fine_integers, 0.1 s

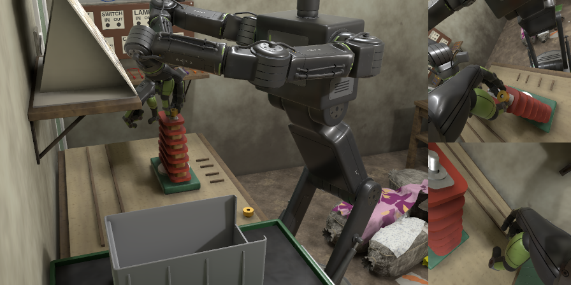R 475 -218 118, 0 -1 -100, 100 0 0, 23, tips 17 20 106, 17 73 107, 6 44 74, -10 40 66, -22 39 59. L 475 -46 220, 0 -1 -100, 87 49 -1, 17, tips 14 -30 124, 24 -64 126, 6 -61 123, -10 -43 56, -22 -41 51. Base. Camera 1092 956 630, -55 -73 -40, -80 61 -1
47453,-21839,11837,22139,22180,-62,2269,1663,2036,10600,1665,7257,10729,632,4351,7405,-1020,3999,6600,-2153,3938,5949,47515,-4610,21984,15851,27069,-148,1667,1414,-3039,12382,2383,-6356,12573,607,-6057,12345,-981,-4260,5579,-2164,-4141,5094,0,0,0

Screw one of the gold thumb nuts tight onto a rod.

47491,-21872,11836,22145,22176,-61,2323,1630,2025,10603,1682,7294,10708,633,4354,7352,-1025,3989,6594,-2085,3867,5887,47465,-4453,21882,15765,27193,-28,290,1514,-3239,12382,2383,-6256,12573,607,-5957,12345,-1014,-4207,5622,-2097,-4066,5177,2,17,0
